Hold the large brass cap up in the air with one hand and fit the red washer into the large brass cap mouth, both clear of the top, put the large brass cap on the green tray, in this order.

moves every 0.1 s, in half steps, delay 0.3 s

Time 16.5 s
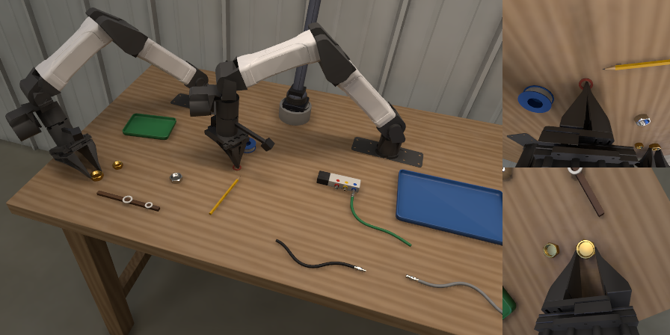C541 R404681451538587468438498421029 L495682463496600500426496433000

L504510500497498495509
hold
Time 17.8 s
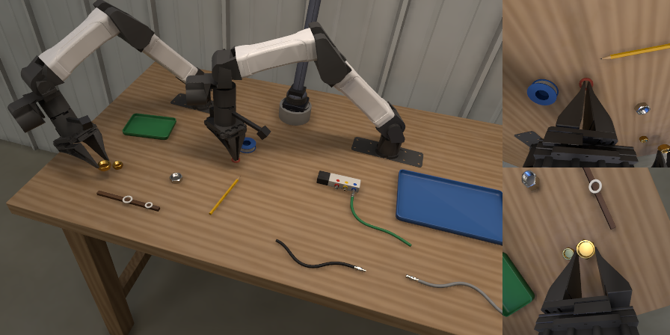C541 R412671451539589475448499415030 L494675465496600494420494440004

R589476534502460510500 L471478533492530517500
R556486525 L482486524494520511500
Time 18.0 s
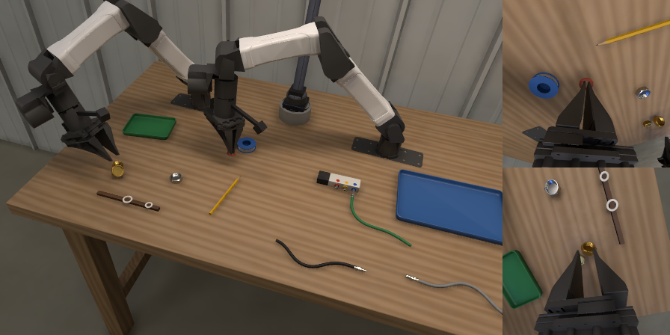C541 R421666453539590480459498409012 L490671468489599493416487448004

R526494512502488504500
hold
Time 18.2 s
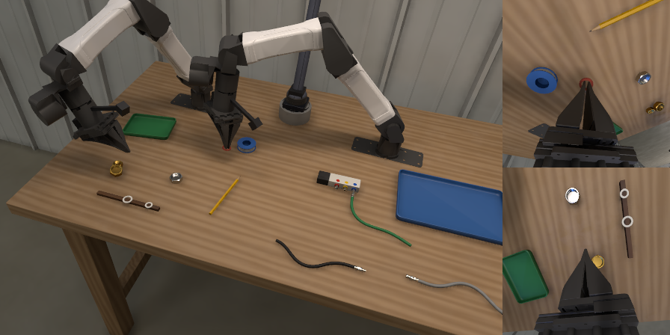C541 R430664455538592486471498404000 L487669471483598492412481457004

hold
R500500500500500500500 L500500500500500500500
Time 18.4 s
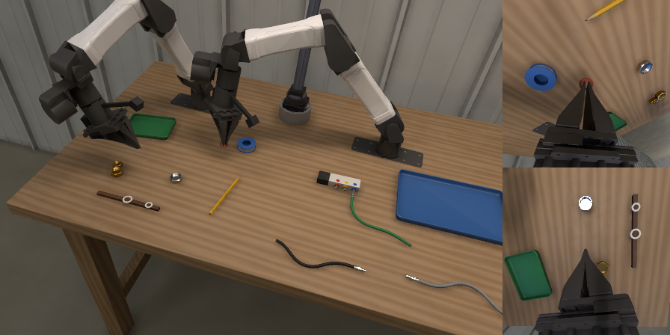C541 R434663457537592489478498402000 L486669473479598492410478462004

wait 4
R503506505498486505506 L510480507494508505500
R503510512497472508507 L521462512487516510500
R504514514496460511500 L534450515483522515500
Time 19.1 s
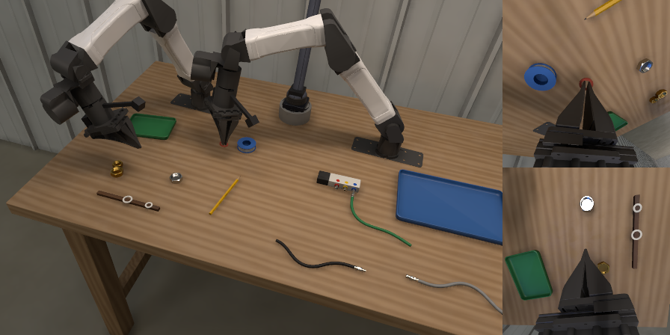C541 R434663457537592490478498402000 L486669473479598492410478462004

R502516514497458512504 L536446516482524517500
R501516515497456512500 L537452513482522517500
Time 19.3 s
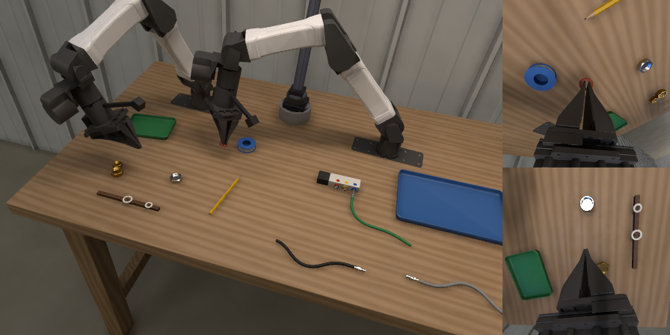C541 R435663457537593490480497402002 L486669473479597491410477463004

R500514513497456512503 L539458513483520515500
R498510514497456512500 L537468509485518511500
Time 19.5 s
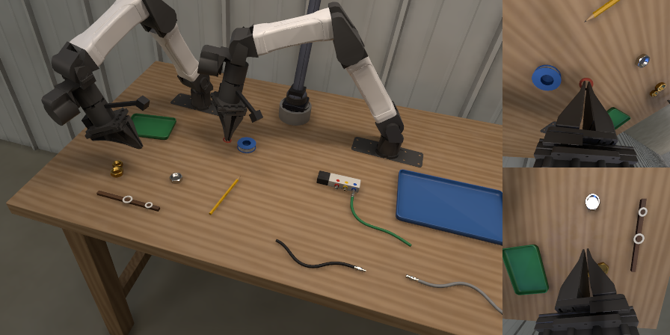C541 R435664459535594493491496400004 L489665475475596488409472470004

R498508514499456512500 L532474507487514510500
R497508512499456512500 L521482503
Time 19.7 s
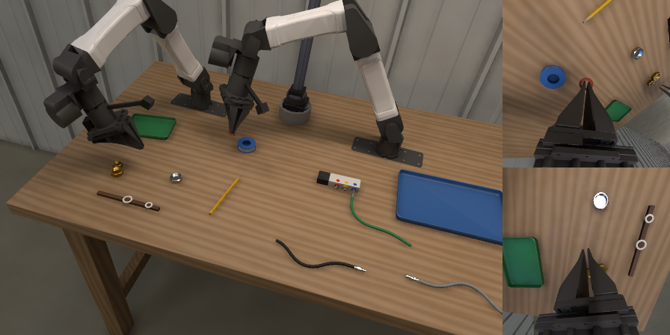C541 R435666460532595496504495400006 L492660476469594485409466478004

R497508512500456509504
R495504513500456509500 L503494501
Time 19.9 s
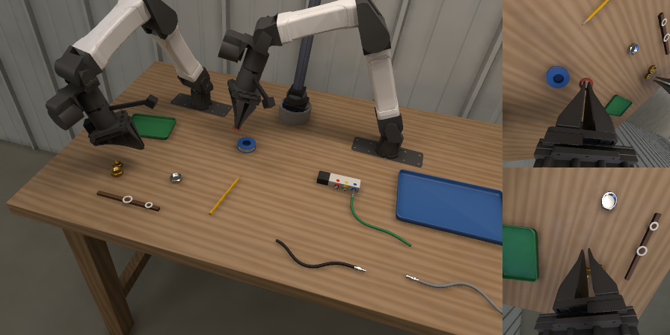C541 R435666461529596499518494402008 L495657477464592482409462485004

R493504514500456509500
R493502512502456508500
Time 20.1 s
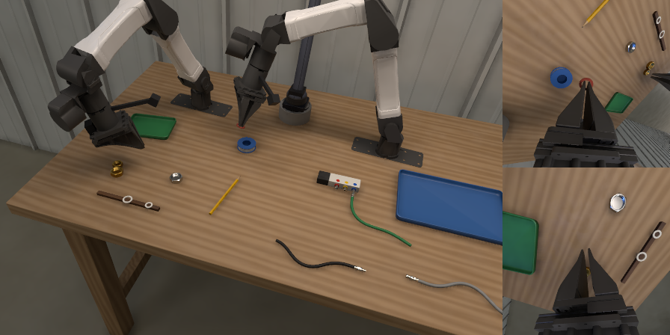C541 R435667462525597502531494405008 L498656477462590481409459489004

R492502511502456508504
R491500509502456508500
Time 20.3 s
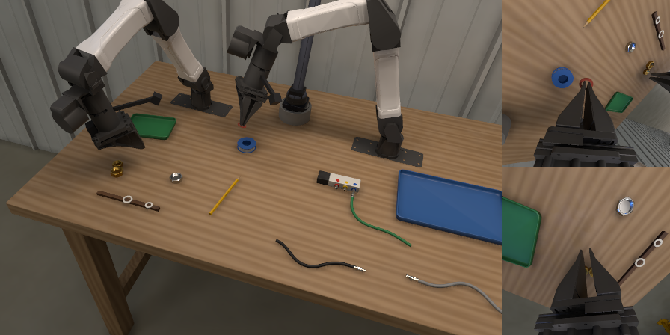C541 R435667463522597505543495410012 L498656477462590481409459489004

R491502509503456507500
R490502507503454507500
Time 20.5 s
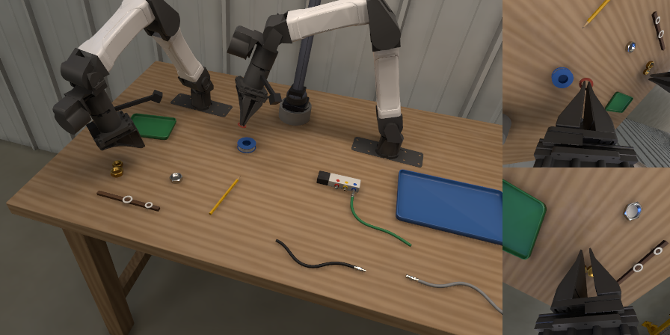C541 R434668465518598508554496416012 L498656477462590481409459489004

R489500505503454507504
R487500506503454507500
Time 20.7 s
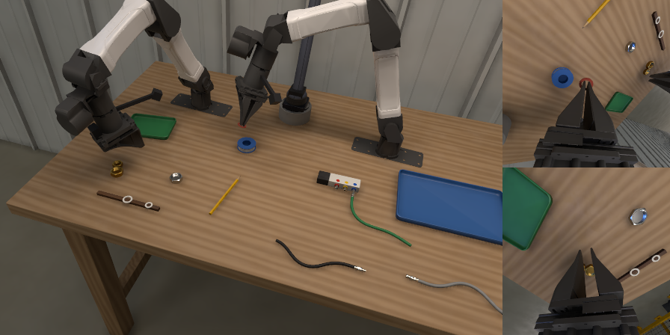C541 R433668465515598510565498424016 L498656477462590481409459489004

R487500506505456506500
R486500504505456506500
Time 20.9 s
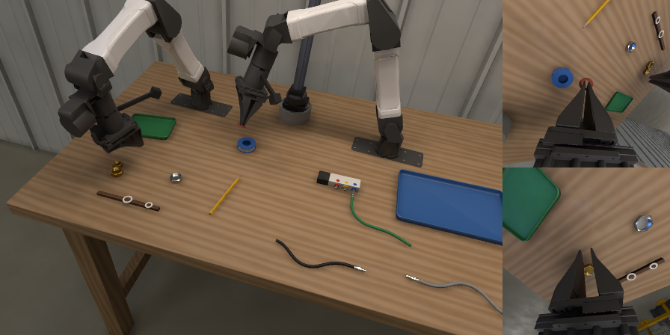C541 R432668466511599512575500433016 L498656477462590481409459489004

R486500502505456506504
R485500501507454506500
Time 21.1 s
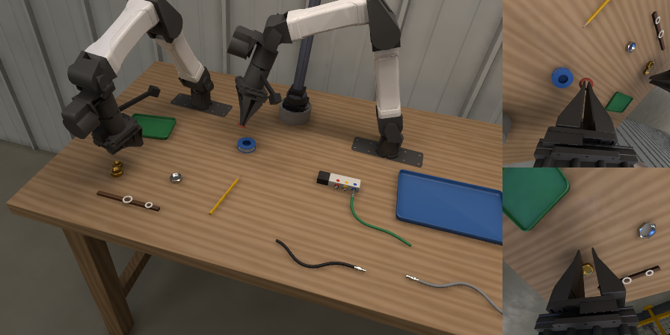C541 R431668467507599514583502444020 L498656477462590481409459489004

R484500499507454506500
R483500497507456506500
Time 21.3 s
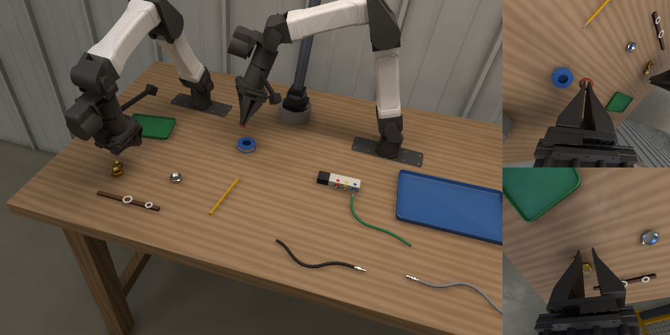C541 R430668467503599516589505456020 L498656477462590481409459489004

R485500496507456506504
R484502494509456505500
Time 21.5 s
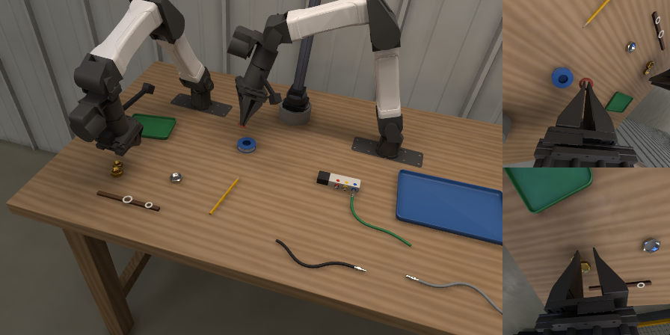C541 R429667467499598518595507468024 L498656477462590481409459489004

R486502493509456505500
R484502490509456505500
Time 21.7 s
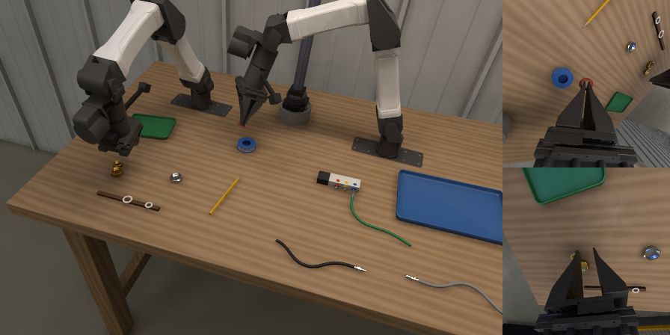C541 R428667467495598520598509481024 L498656477462590481409459489004

R483504488511456506504
R483504488511458506500
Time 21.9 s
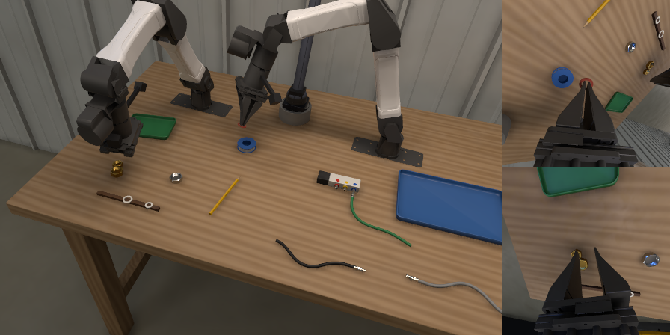C541 R426667467491597521599511494028 L498656477462590481409459489004

R483502488511458506500
R484500485511456504500
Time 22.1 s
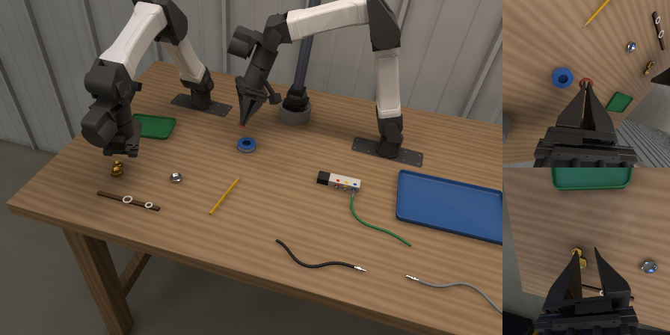C541 R425667466486597521599512508028 L498656477462590481409459489004

R486502484513456505504
R488502484515456504500
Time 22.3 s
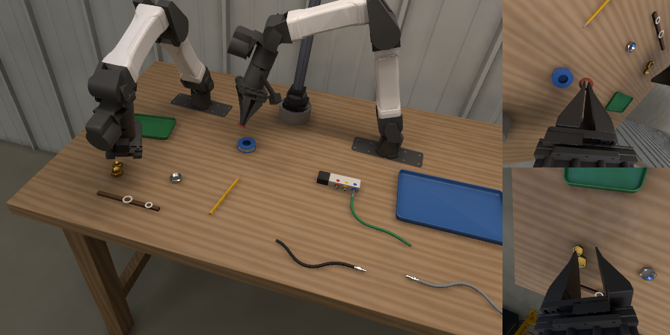C541 R424667466482596523597513521032 L498656477462590481409459489004

R488502484515456504500
R490502483515456504500
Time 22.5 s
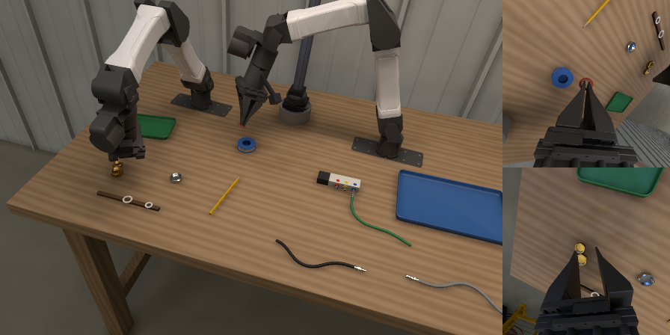C541 R422667464478595523593514533032 L498656477462590481409459489004

R489504481516458506504
R491504480518458505500
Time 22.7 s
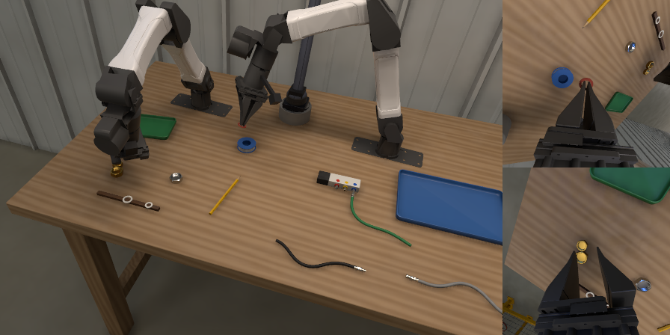C541 R421667463473593524588514545036 L498656477462590481409459489004

R492502477518458505500
R493502477520458504500
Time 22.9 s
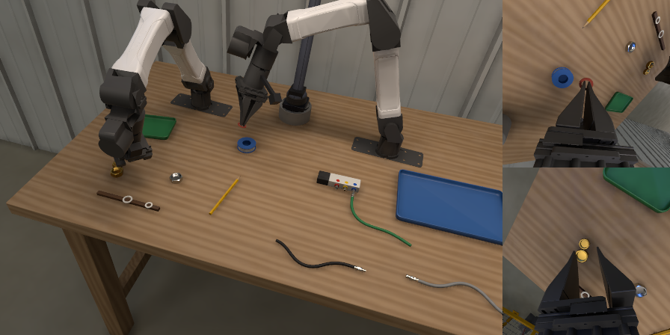C541 R420667461469592523581513557036 L498656477462590481409459489004

R493504477520456504504
R495508476520458504500
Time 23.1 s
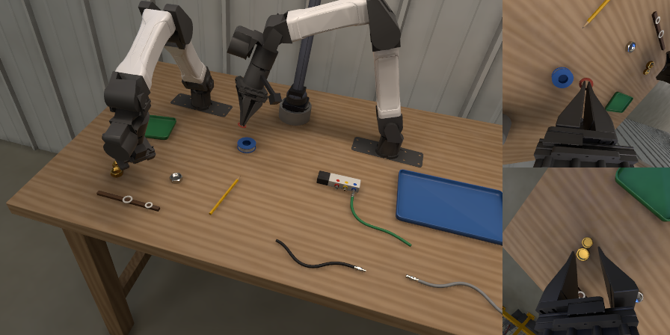C541 R419667459465591524573511567040 L498656477462590481409459489004

R496514478518460505500
R497526484513472505500
